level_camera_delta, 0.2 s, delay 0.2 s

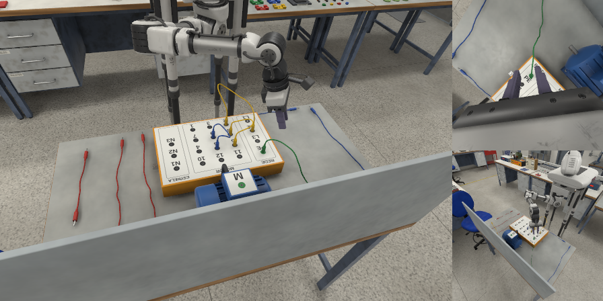R 196 524 600, 32 94 -8, -28 1 -96, 30. Base. Camera 746, 4 74 67, 100 -5 0

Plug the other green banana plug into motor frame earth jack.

R544504465501451522500 B500500500
